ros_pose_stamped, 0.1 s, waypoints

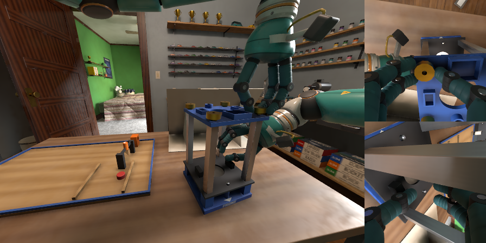R 528 13 98, -23 78 -58, -17 56 81, 22, tips 0 -20 145, 12 19 146, -12 19 146. L 490 -36 238, 0 0 -100, -54 84 -1, 22, tips 0 20 145, 12 -21 146, -12 -17 146. Base. Head 19 17. Camera 195 31 284, 90 32 -30, 33 -94 0
right_pose: {position: {x: 0.5276, y: 0.0131, z: 0.0977}, orientation: {x: 0.129, y: -0.880, z: -0.453, w: 0.065}}
right_gripper: {position: 0.0217}
right_thumb: {thumb_x: 0.0000, thumb_y: -0.0199, thumb_z: 0.1454}
right_index: {index_x: 0.0115, index_y: 0.0189, index_z: 0.1465}
right_middle: {middle_x: -0.0115, middle_y: 0.0189, middle_z: 0.1465}
left_pose: {position: {x: 0.4899, y: -0.0359, z: 0.2376}, orientation: {x: -0.282, y: 0.959, z: -0.003, w: 0.000}}
left_gripper: {position: 0.0218}
left_thumb: {thumb_x: 0.0000, thumb_y: 0.0203, thumb_z: 0.1451}
left_index: {index_x: 0.0115, index_y: -0.0206, index_z: 0.1460}
left_middle: {middle_x: -0.0115, middle_y: -0.0166, middle_z: 0.1460}
base: {forward: 0.0000, left: 0.0000, turn_left: 0.000}
head: {pan: 0.339, tilt: 0.301}

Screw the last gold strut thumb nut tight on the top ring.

right_pose: {position: {x: 0.5278, y: 0.0128, z: 0.0969}, orientation: {x: 0.130, y: -0.882, z: -0.449, w: 0.063}}
right_gripper: {position: 0.0246}
right_thumb: {thumb_x: 0.0000, thumb_y: -0.0224, thumb_z: 0.1461}
right_index: {index_x: 0.0115, index_y: 0.0188, index_z: 0.1462}
right_middle: {middle_x: -0.0115, middle_y: 0.0188, middle_z: 0.1462}
left_pose: {position: {x: 0.4900, y: -0.0359, z: 0.2379}, orientation: {x: -0.282, y: 0.959, z: -0.003, w: 0.000}}
left_gripper: {position: 0.0243}
left_thumb: {thumb_x: 0.0000, thumb_y: 0.0204, thumb_z: 0.1450}
left_index: {index_x: 0.0115, index_y: -0.0222, index_z: 0.1460}
left_middle: {middle_x: -0.0115, middle_y: -0.0180, middle_z: 0.1460}
base: {forward: 0.0001, left: -0.0004, turn_left: -0.001}
head: {pan: 0.330, tilt: 0.302}
